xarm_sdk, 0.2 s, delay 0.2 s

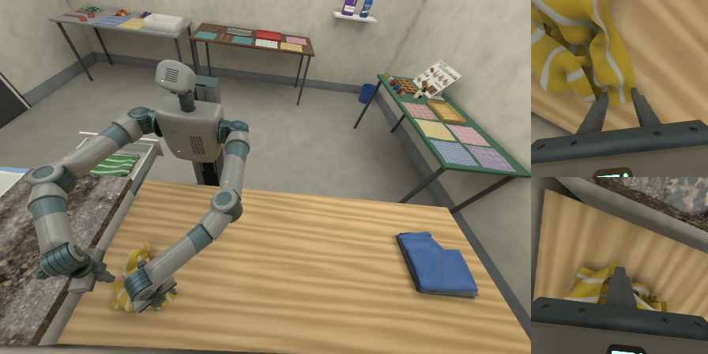R 738 -145 853, 0 1 -100, -97 -25 0, 0. L 773 76 814, 0 0 -100, -74 68 0, 49. Base. Camera 864 379 1752, -63 3 -77, -8 99 11
right.set_servo_cartesian([738.1, -144.7, 852.8, 179.9, 0.5, -75.7])
right.set_gripper_position(0)
left.set_servo_cartesian([772.6, 76.0, 813.6, 180.0, -0.1, -132.7])
left.set_gripper_position(326)
base.move(0.0, 0.0, 0.0)

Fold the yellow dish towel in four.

right.set_servo_cartesian([748.1, -135.0, 843.9, 181.5, 0.1, -84.6])
left.set_servo_cartesian([772.4, 76.2, 809.7, 179.8, -0.1, -132.7])
base.move(-0.2, -0.1, 0.0)
